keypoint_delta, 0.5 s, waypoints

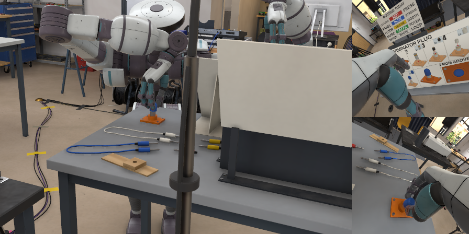R -66 447 1484, -3 100 -4, -70 -5 -71, 16, tips 19 41 152, 35 77 154, 8 77 155. L 369 228 1548, 0 100 -1, 0 1 100, 119, tips 22 14 152, 30 -130 154, 6 -130 154. Base. Camera 515, 1 32 95, 100 -3 0

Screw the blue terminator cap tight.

R490499490514499514507503508t500499499i500502500m501502500 L498500499 B500500500
